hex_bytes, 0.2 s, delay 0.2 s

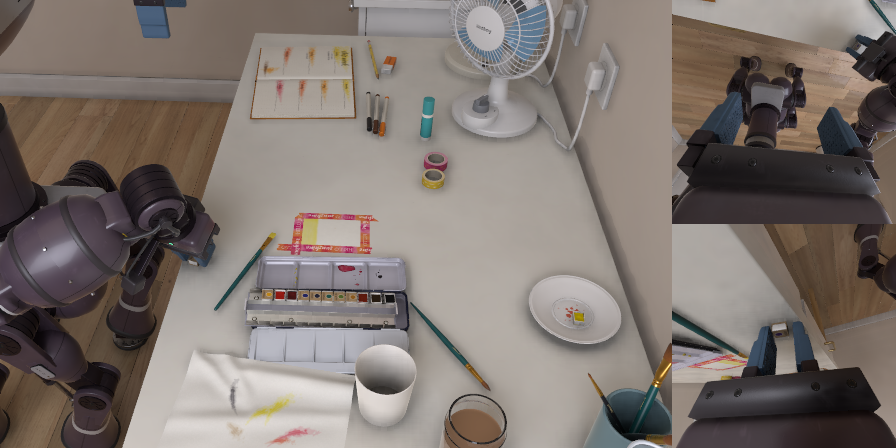R -215 726 750, 14 92 38, -93 -1 37, 24. L -255 440 960, 0 100 0, -6 0 -100, 94. Camera 1485, 0 67 74, 100 0 0

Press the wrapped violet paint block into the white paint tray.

7E17F87F2800800800CA7800800800800800800000
